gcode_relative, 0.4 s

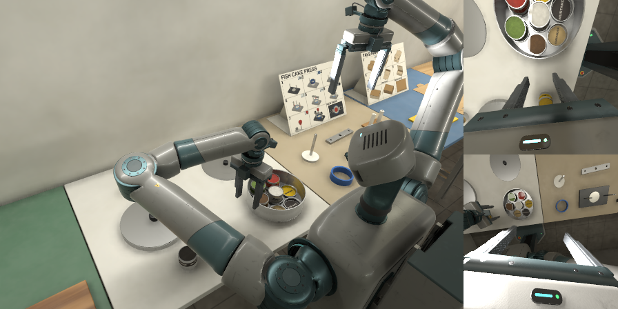R 337 -278 474, 0 0 -100, -34 -94 0, 128. L 417 29 112, 1 -1 -100, -98 -19 -1, 63. Camera -117 567 882, 60 -51 -61, -62 -78 5

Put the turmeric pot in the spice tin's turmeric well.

T2 G91 G1 X-16.6 Y82.4 Z-3.7 A0.0 B0.2 C-0.5 S62.8
